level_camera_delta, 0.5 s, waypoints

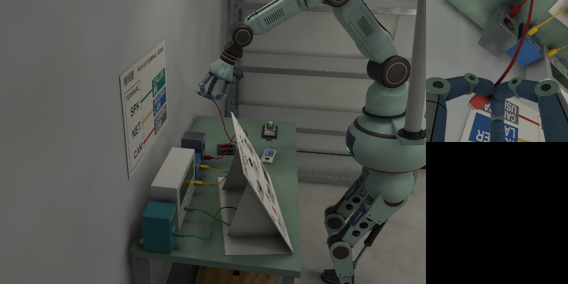R -12 519 1414, -44 90 -8, 6 -6 -100, 2, tips 0 -13 133, 3 3 131, -9 6 132. Base. Camera 797, 1 44 90, 100 -1 0

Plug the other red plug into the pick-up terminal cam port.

R500501498500500500498t500504498i497498498m503497498 B500550500
